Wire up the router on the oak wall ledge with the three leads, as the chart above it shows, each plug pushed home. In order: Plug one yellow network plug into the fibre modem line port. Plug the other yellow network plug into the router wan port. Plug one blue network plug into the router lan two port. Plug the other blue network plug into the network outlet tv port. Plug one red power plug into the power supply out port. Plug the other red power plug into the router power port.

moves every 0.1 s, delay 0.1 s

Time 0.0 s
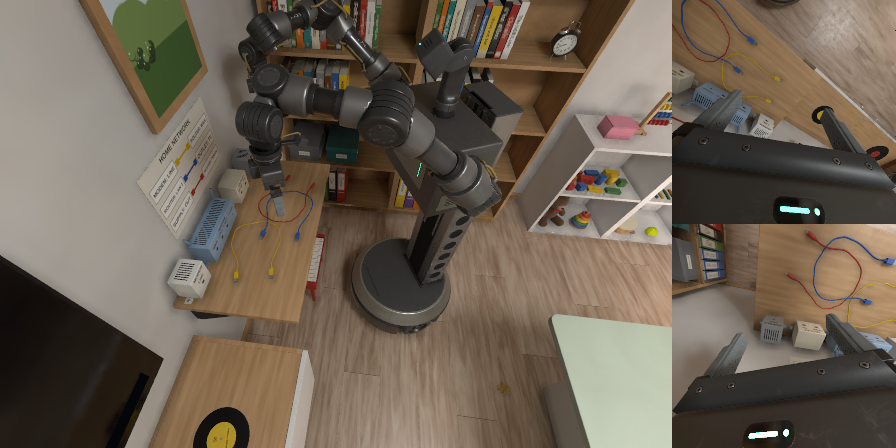C552 R435666507500600500530500404110e488594541 L461650386500600500529500404110e525593390

hold
B499500503
B498500509
B496500519
B494500529
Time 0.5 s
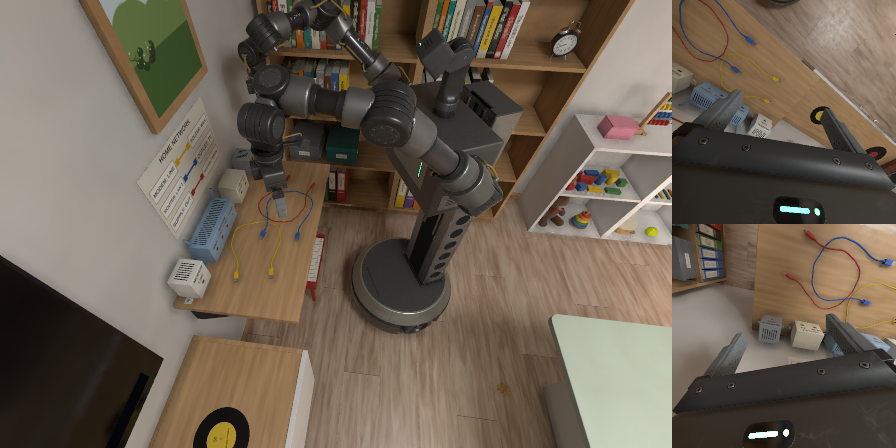C552 R435666505500600500531500405110e488594540 L463650384500600500531500405110e526593389

R501499498 L502500498 B492500539
R501499497 L502500497 B490500547
B488499555
B487499561
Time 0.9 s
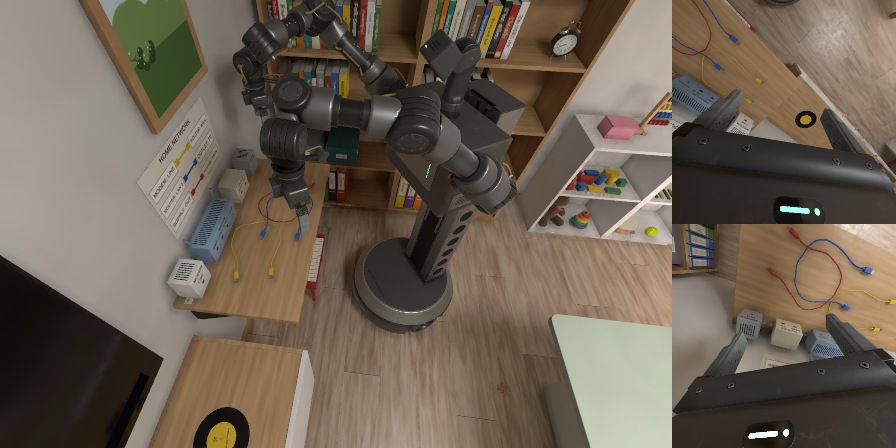C552 R434666486500600500543500410110e483594530 L477650370500600500542500409110e538593383

B486499567
L501499500 B484499572
R500499499 B483499577
R501499499 B483499580
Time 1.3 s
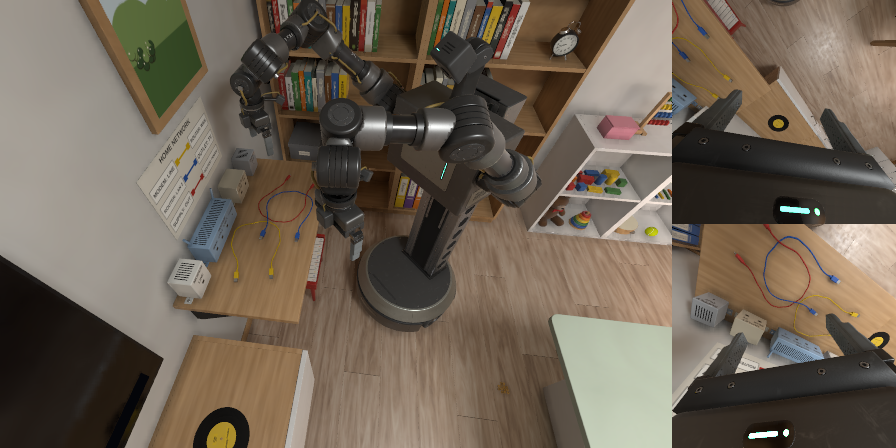C552 R439666456500600500560500420110e478594509 L505650351500600500560500420110e560593376

B483499582
L501500500 B482499583
B482499582
B482499581
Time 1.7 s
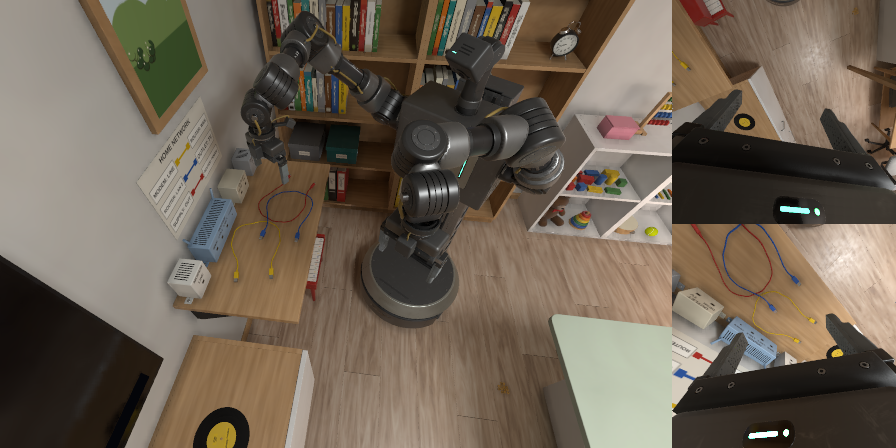C552 R452666422500600500578500437110e477594483 L542650336500600500578500437110e589592374

B483499579
B484499574
B485499569
L499500500 B487499562
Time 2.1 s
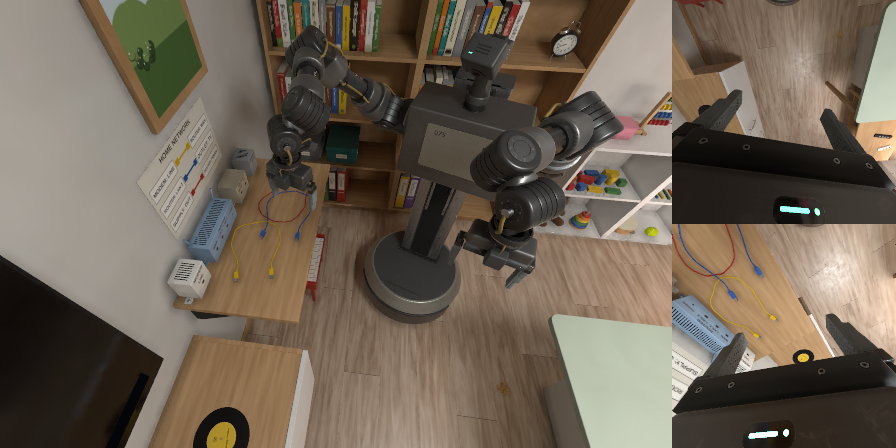C552 R472666394500600500590500457110e482594459 L579650331500600500590500456110e617592379

R499500501 B488499555
B489499548
R499500501 L499500501 B491499540
R499500502 B494499531
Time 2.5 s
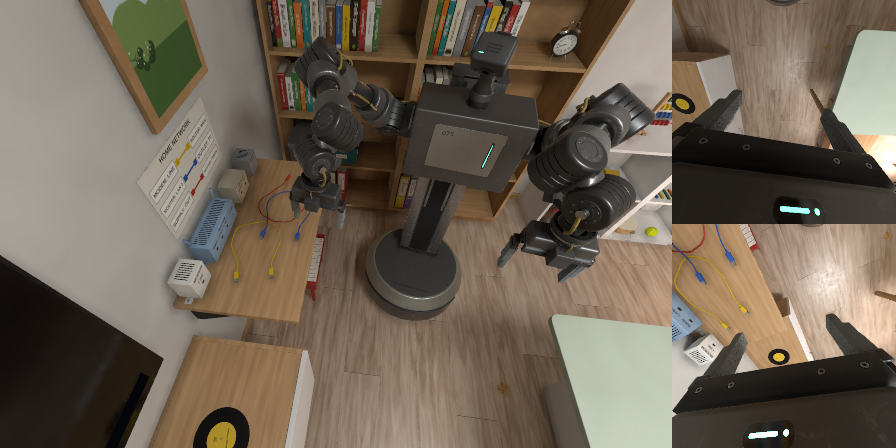C552 R490666378500600500596500472110e490594443 L605650333500600500596500471110e636593387

L498500500 B496500521
B497500511
R498500501 B501500503
B510500497
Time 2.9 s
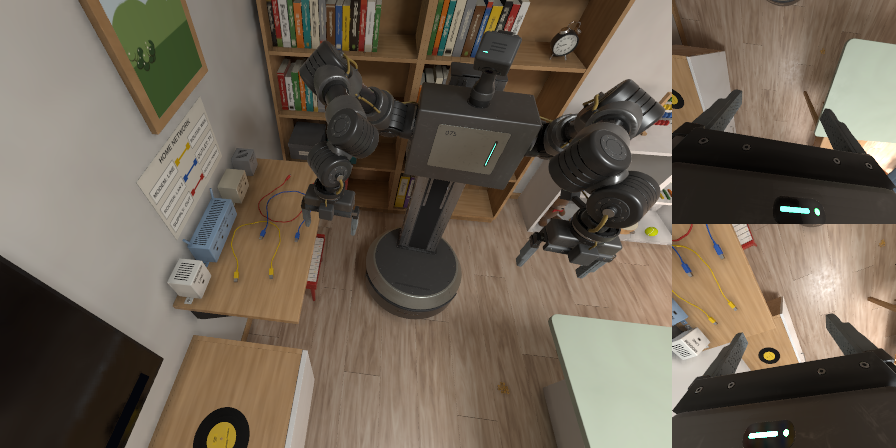C552 R496666373500600500597500477110e493594437 L614650334500600500597500477110e642593391

L499500500 B522499492
R499502496 B534499487
B543499485
B552499482
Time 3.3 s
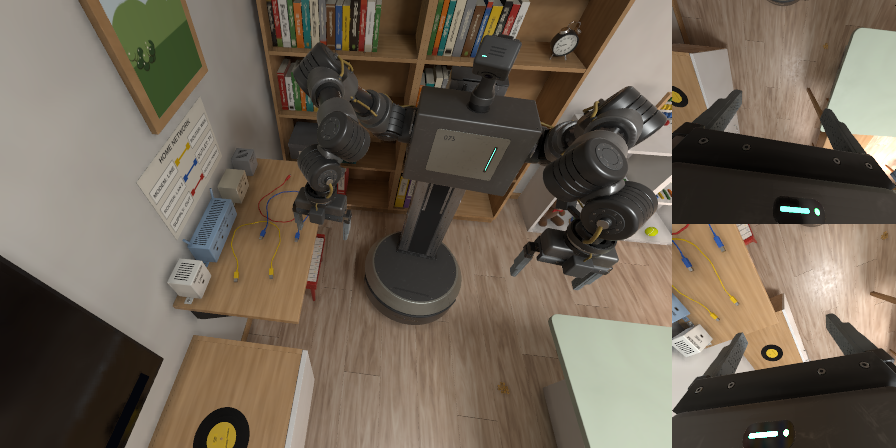C552 R490666367500600500597500474110e490594432 L606649325500600500596500474110e638593382

B559499478
R500500501 B564498476
B566498475
B566498476
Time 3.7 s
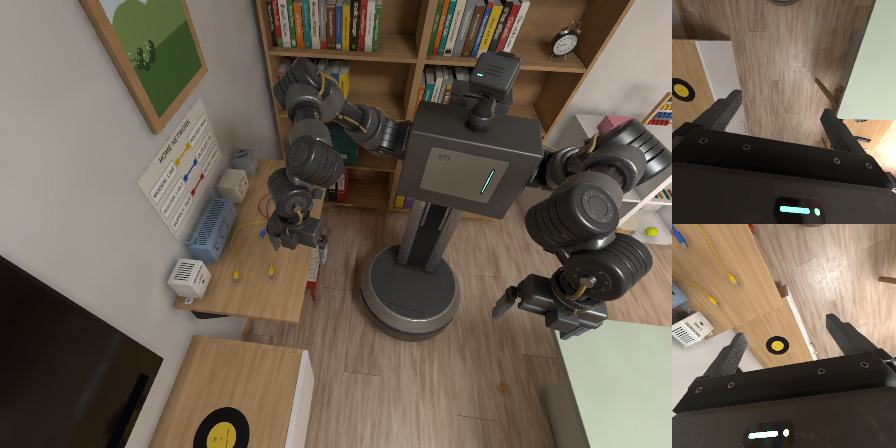C552 R475666351500600500594500467110e480594416 L588649300500600500594500467110e625593357

B563499478
L500500500 B557499479
B550499481
B541499484
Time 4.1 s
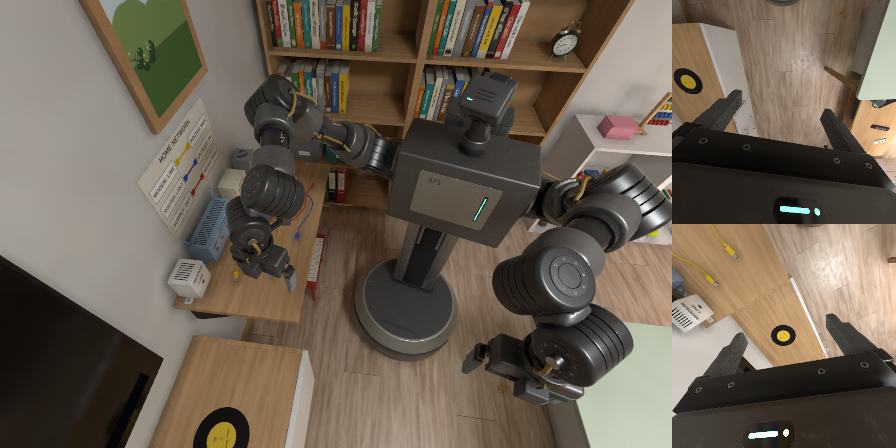C552 R459666335500600501592500461110e468594399 L568650276500600500592500461110e608593331

B531499489
L502498503 B520500493
hold
hold
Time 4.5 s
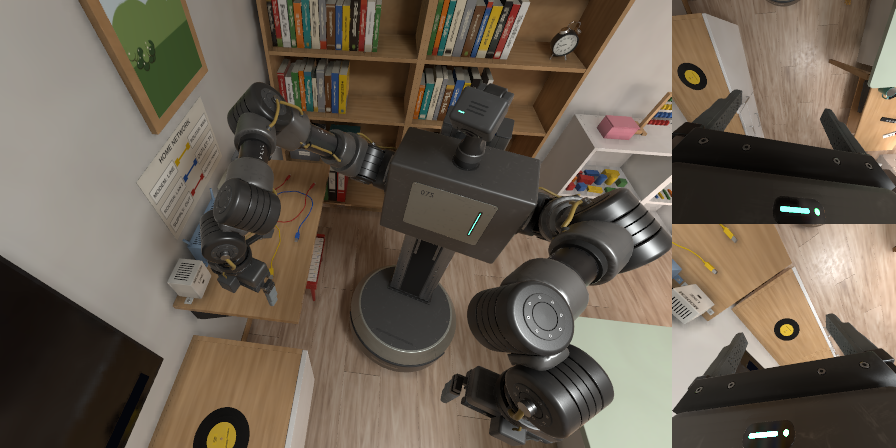C552 R451667328501600501591500458110e461594391 L559650266501600500591500458110e599593317

hold
hold
hold
hold
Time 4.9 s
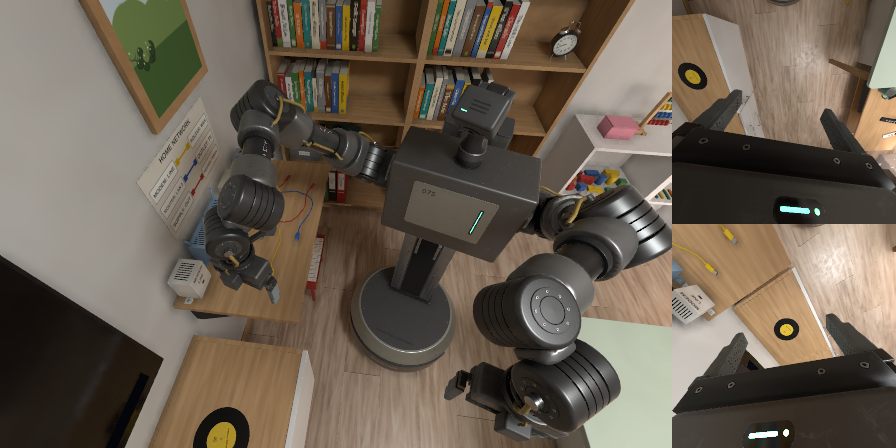C552 R452666329500600500591500458110e461594391 L560649268500600500591500458110e599593317

R500500499
hold
hold
hold
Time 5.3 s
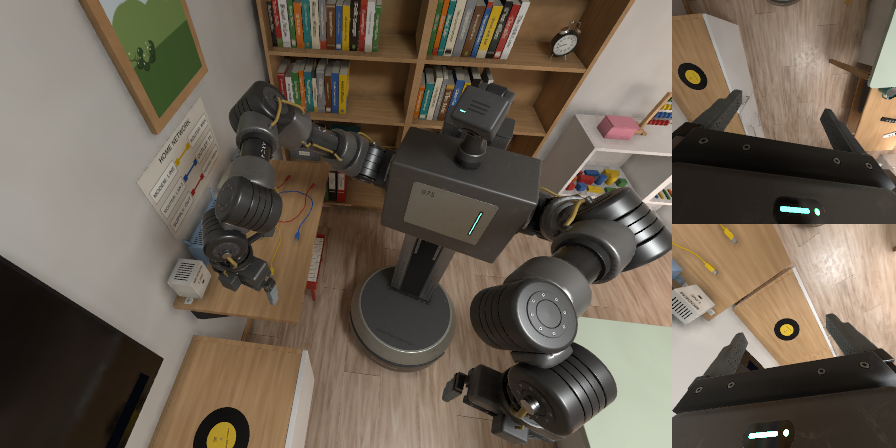C552 R452666329500600500591500458110e461594391 L559650267500600500591500458110e599593317

hold
R500498500 L500498499e500497500
R500492500e500493500 L501493500e500493500
R501486500e500487500 L501487501e500487500
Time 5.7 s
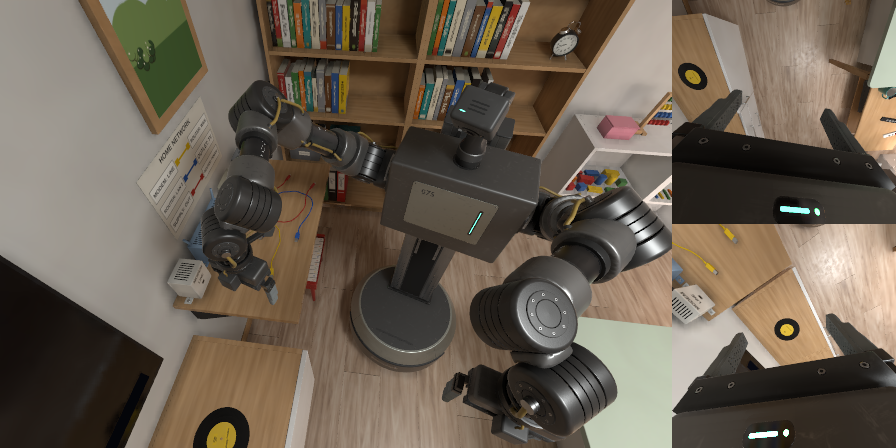C552 R451665329500600500591500458110e461593391 L559649267500600500591500458110e599592317

R501483501e500483500 L500482501e500483500
R500479500e500480500 L500478500e498480501
R500475500e502477499 L500475500e496478503
R500475500e502477499 L500475500e496478504
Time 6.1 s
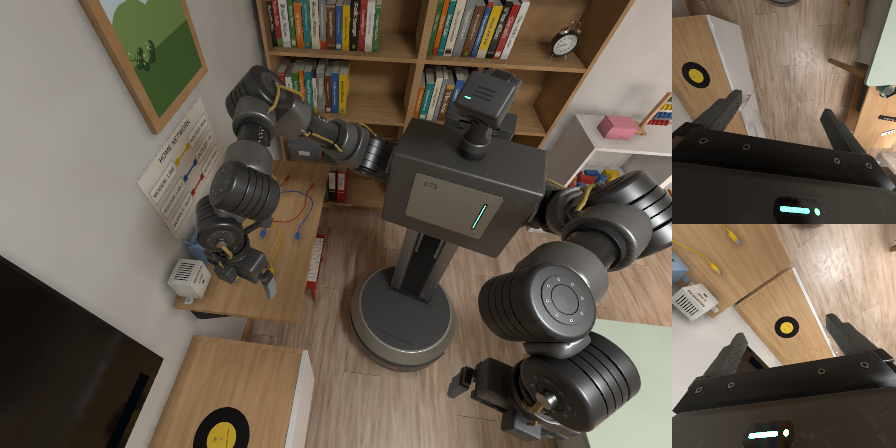C552 R451657329500600500591500458110e462587391 L559641267500600500591500458110e598586317

R500475500e502477500 L500476500e497478503
R500478500e501479500 L500478500e499479501
R500479500e500479500 L500479500e500479500
R500479500e500479500 L500479500e500479500
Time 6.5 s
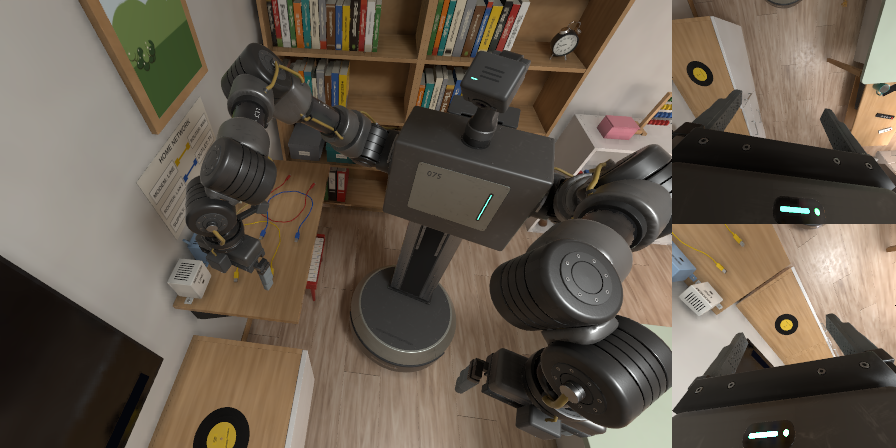C552 R451647329500600500591500458110e462577391 L559630267500600500591500458110e597576319

R500480500e499480500 L500480500e501479499
R501480501e500479500 L500479500e500479500
R501480501e500480500 L501480500e500480499
R500480500e500480500 L501480500e501480499
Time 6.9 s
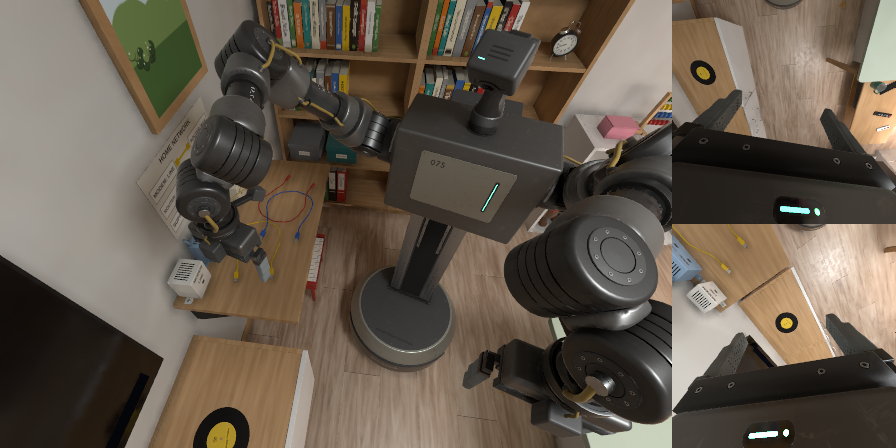C552 R452638329500600500591500458110e462568391 L559621267500600500591500458110e597567319

R500480500e500480500 L500479500e500480500
R500480500e500480500 L500480500e500479500
R500479500e500479500 L500479500e500479500
R500478500e500479500 L500479500e499479500
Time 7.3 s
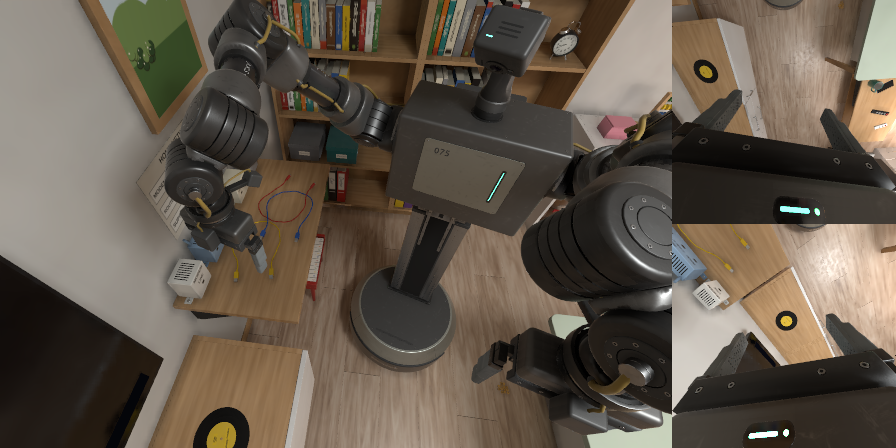C552 R451629329500600500591500458110e462559391 L559613267500600500591500458110e597558319

R500478500e500479500 L500478501e499479500
R501479500e500479500 L500479501e500479500
R501480500e499480500 L500480500e501479499
R500478500e500479500 L501479500e500479500
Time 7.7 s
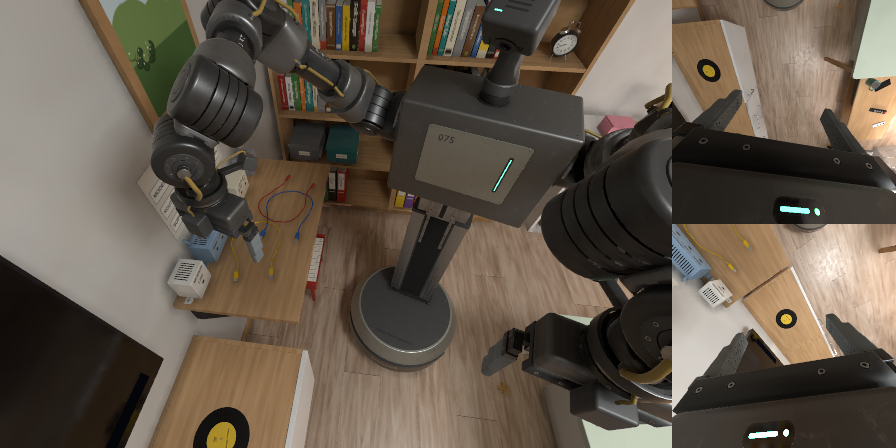C552 R452620329500600500591500458110e462550391 L559604267500600500591500458110e597549319

R500479500e500479500 L501479500e500479500
R500480500e500479500 L500479500e500479500
R500480501e500479500 L500479500e500479500
R500480501e499480501 L500481500e501479498
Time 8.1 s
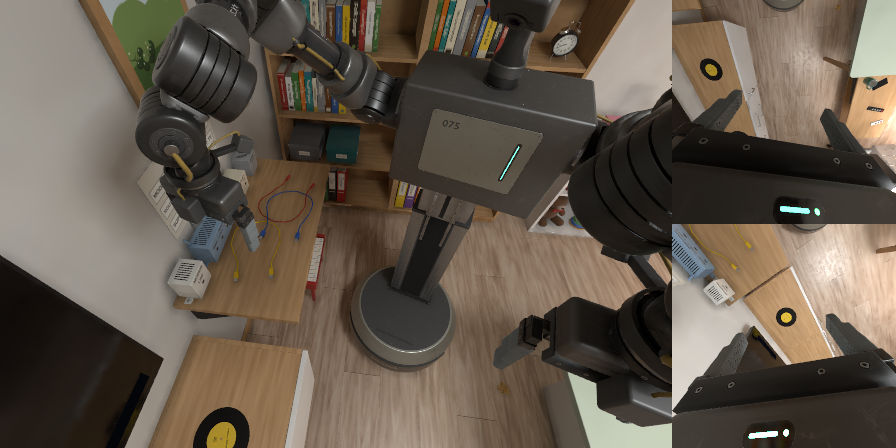C552 R451611329500600500591500458110e462541391 L559595267500600500591500458110e597540318

R500484500e497482501 L500485500e505480495
R500490500e497487500 L501490500e505485495
R501495500e499493500 L501494500e502493497
L500498500e500499500
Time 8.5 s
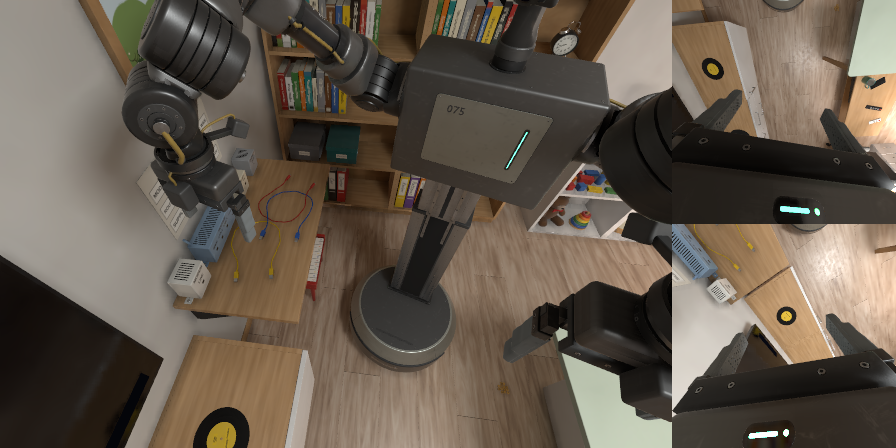C552 R451605329500600500591500458110e461533391 L559589267500600500591500458110e599532317

hold
R500499500
hold
R500499500
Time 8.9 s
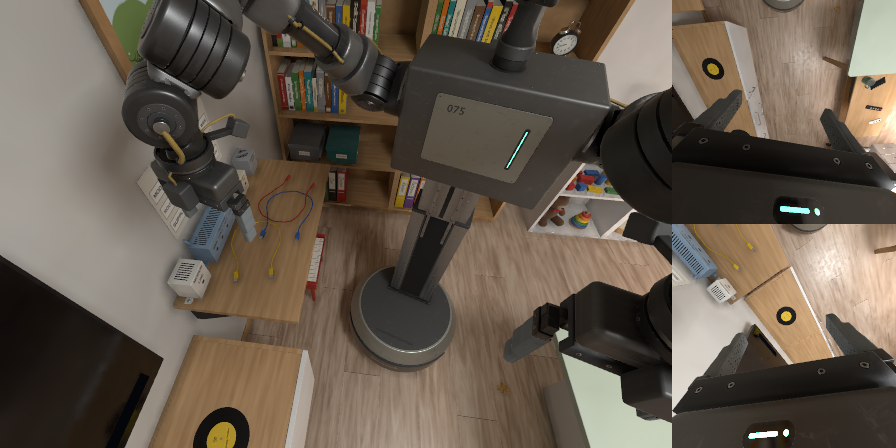C552 R451605329500600500591500458110e461533391 L559589267500600500591500458110e599532317

R500500499
R499503496499498501500
R498507490498495503500e497506494
R496512484498491504500e495511489
